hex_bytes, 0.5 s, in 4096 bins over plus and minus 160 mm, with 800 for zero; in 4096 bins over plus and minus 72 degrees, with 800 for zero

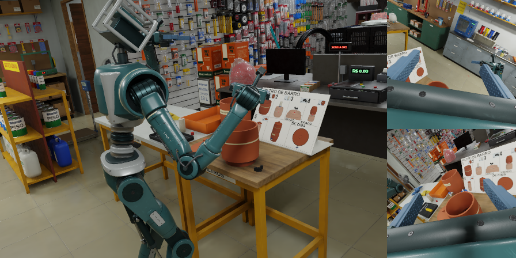R 186 243 1152, 20 7 98, 93 29 -21, 110. L -61 44 1560, 90 7 -43, -43 -11 -90, 110. Base. Camera 643, -3 31 95, 99 11 0

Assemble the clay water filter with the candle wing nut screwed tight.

8008008008008008000008008008008008008000008EB82E800
